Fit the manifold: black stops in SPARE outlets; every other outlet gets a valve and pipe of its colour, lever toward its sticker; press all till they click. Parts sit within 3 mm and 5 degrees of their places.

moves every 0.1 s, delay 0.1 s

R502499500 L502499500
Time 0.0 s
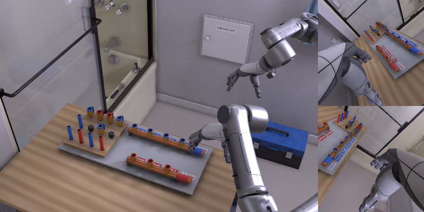C540 R583739560500600500413500550104t509490633i525612635m507613635r489613631e656699618 L541733471500600500587500451104t509510633i525388635m506387635r489387631e568707375

B501497502
B503491507
B506482515
B510472523
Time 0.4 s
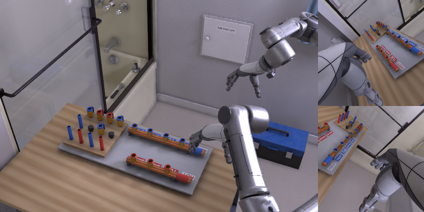C540 R583739560500600500412500548104t509490633i525612635m507613635r489613631e655699619 L542733471500600500588500452104t509510633i525388635m506387635r489387631e570707376

B514463529
B517456535
B519450540
B521445545
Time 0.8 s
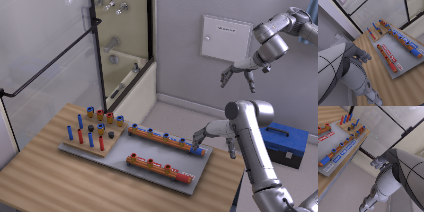C540 R578739568500600500408500540104t509490633i525612635m507613635r489613631e646699631 L545732475500600500592500460104t509510633i525388635m506387635r489387631e580707382

B523441548
B524438551
B525436552
B525436552
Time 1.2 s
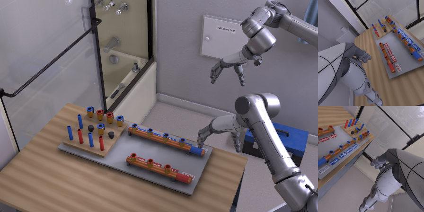C540 R568739577500600500403500526104t509490633i525612635m507613635r489613631e626699649 L550733480500600500597500474104t509510633i525388635m506387635r489387631e598707393

B524437550
B523440548
R501499500 B522445545
B519450541
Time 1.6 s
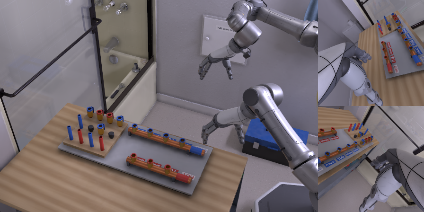C540 R556739587500600500400500509104t509490633i525612635m507613635r489613631e598699669 L554732489500600500600500491104t509510633i525388635m506387635r489387631e618707412

B516456536
R502499499 B514463530
B511471524
B507480516
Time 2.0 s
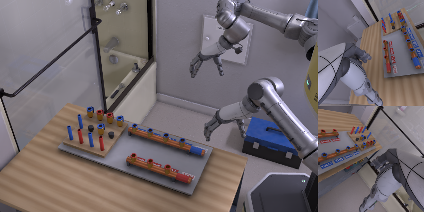C540 R549739591500600500400500501104t509490633i525612635m507613635r489613631e585699675 L556732493500600500600500499104t509510633i525388635m506387635r489387631e625707421

B504489508
B502495504
B505493507
B511486514
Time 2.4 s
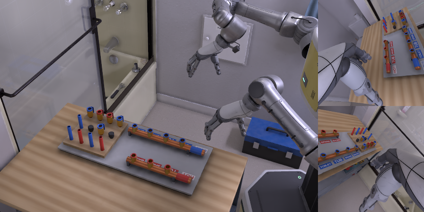C540 R547739591500600500400500498104t509490633i525612635m507613635r489613631e578699678 L556732493500600500600500502104t509510633i525388635m506387635r489387631e629707425

B517477522
B523470528
B528463534
B533458540
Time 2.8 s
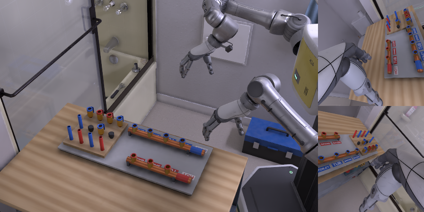C540 R537739592500600500400500491104t509490633i525612635m507613635r489613631e567699681 L553732495500600500600500509104t509510633i525388635m506387635r489387631e629707431

B536453545
B539450548
B541448550
B543446552
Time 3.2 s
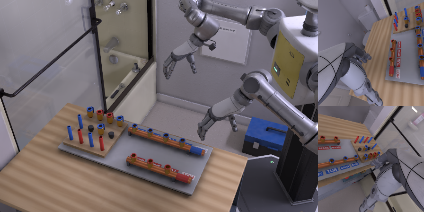C540 R519739591500600500403500477104t509490633i525612635m507613635r489613631e537699683 L549733497500600500597500523104t509510633i525388635m506387635r489387631e633707443

B543446552
B542448551
B539450548
B536453545
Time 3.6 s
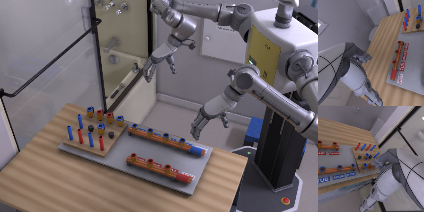C540 R498740587500600500407500462104t509490633i525612635m507613635r489613631e502699680 L542733499500600500593500538104t509510633i525388635m506387635r489387631e634707459

B533457541
B530462536
B524469530
B518476523
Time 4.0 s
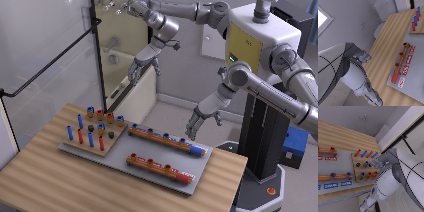C540 R483740582500600500412500452104t509490633i525612635m507613635r489613631e474699675 L537732500500600500587500548104t509510633i525388635m506387635r489387631e634707472

B512483516
B507491509
hold
hold
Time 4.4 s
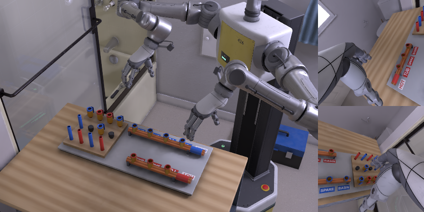C540 R479739580500600500415500448104t509490633i525612635m507613635r489613631e463699671 L536732500500600500585500552104t509510633i525388635m506387635r489387631e633707477

hold
hold
hold
hold
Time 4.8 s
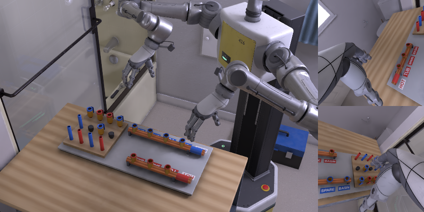C540 R479739579500600500415500448104t509490633i525612635m507613635r489613631e463699671 L536733499500600500585500552104t509510633i525388635m506387635r489387631e633707477

Ri499500500m500493500r500499500
Ri496500500m499472494r499479500
Ri493500500m499446474r499445485
Ri493500499m500444451r500436458
